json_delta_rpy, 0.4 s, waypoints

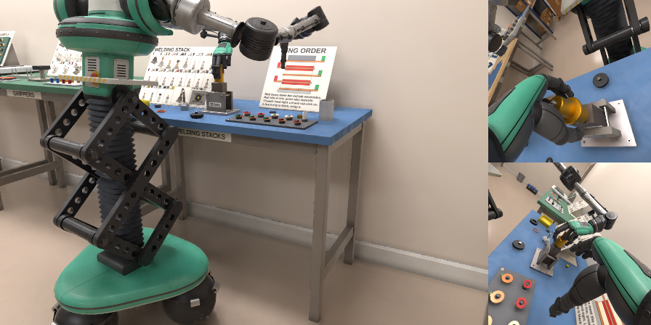R 463 -310 980, 0 43 -90, 0 90 43, 96, tips 15 -12 123, 21 106 124, 4 106 125, -13 107 122, -28 104 102. L 471 -50 907, -4 -4 -100, 89 45 -5, 56, tips 16 -11 124, 23 -82 126, 6 -82 126, -10 -40 65, -22 -39 59. Base. Camera -792 -1146 1049, 76 58 -30, 61 -79 -1

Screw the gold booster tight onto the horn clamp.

{"right": {"position": {"x": -0.1, "y": 0.1, "z": 0.1}, "thumb": {"thumb_x": 0.0, "thumb_y": 0.1, "thumb_z": 0.0}, "index": {"index_x": 0.1, "index_y": 0.0, "index_z": 0.0}, "middle": {"middle_x": -0.1, "middle_y": 0.0, "middle_z": 0.0}, "ring": {"ring_x": 0.0, "ring_y": -0.1, "ring_z": 0.0}}, "left": {"position": {"x": 0.8, "y": 0.2, "z": -0.6}, "rotation": {"roll": 0.2, "pitch": -0.6, "yaw": 36.2}, "grip": 0.59, "thumb": {"thumb_x": -0.2, "thumb_y": -0.1, "thumb_z": 0.0}, "index": {"index_x": 0.0, "index_y": -0.2, "index_z": 0.0}, "middle": {"middle_x": 0.0, "middle_y": -0.1, "middle_z": 0.0}, "ring": {"ring_x": 0.0, "ring_y": 0.2, "ring_z": 0.5}, "little": {"little_x": 0.3, "little_y": -0.2, "little_z": -0.2}}}
